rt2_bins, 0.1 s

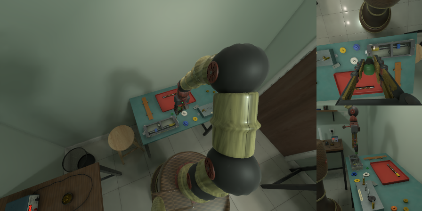R 483 -43 973, -1 -2 -100, -13 99 -1, 31. Base. Camera 47 181 1745, 55 -8 -83, -15 -99 0

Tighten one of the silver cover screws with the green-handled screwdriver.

0 129 127 128 128 128 173 252 128 128 128
